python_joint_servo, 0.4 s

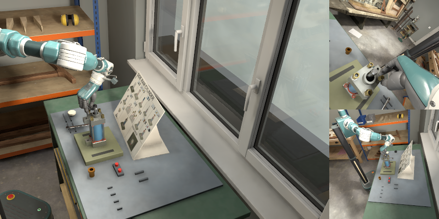R joints -49 93 17 100 106 -93 -154, 249 -446 1008, -4 3 -100, -94 33 5, 0, tips 9 40 125, 24 57 126, 6 45 69, -10 42 62, -22 41 56. Torso joints 868. Base. Camera -837 -1258 1920, 77 30 -56, 40 -92 6
arm.servo_j([-0.848, 1.620, 0.293, 1.737, 1.852, -1.623, -2.685])
arm.gripper.move(0.000)
arm.move_thumb(0.009, 0.040, 0.125)
arm.move_index(0.024, 0.057, 0.126)
arm.move_middle(0.006, 0.045, 0.069)
arm.move_ring(-0.010, 0.042, 0.062)
arm.move_little(-0.022, 0.041, 0.056)
torso.move(0.868)
base.move(0.000, 0.000, 0.000)

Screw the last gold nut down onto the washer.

arm.servo_j([-0.850, 1.623, 0.292, 1.735, 1.854, -1.620, -2.687])
arm.move_thumb(0.020, 0.049, 0.121)
arm.move_index(0.019, 0.046, 0.121)
